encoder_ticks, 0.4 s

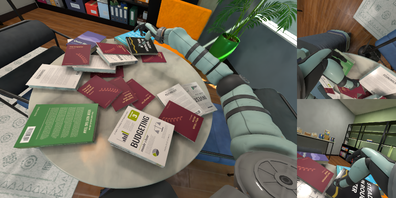R joints 77 64 -39 75 102 -28 20, 785 -237 863, 38 61 -70, 87 3 50, 41, tips 13 3 104, 13 76 105, 5 37 63. L joints 94 87 -57 94 -86 105 -28, 582 268 877, 48 -64 -60, 76 -3 64, 41, tips 13 -3 104, 13 -76 105, 5 -36 62. Torso joints 67. Base. Head -24 35. Camera 276 -36 1133, 46 -34 -82, -38 -91 16
2919,2779,1601,2903,3207,1726,2276,41,13,3,104,13,76,105,5,37,63,3118,3044,1402,3121,1066,3239,1735,41,13,-3,104,13,-76,105,5,-36,62,67,0,0,2048,1770,2447

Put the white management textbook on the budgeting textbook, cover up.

2877,2753,1610,2895,3194,1763,2233,41,13,3,104,13,76,105,5,37,63,3118,3044,1402,3122,1066,3239,1735,41,13,-3,104,13,-77,105,5,-36,63,67,0,0,2048,1772,2446
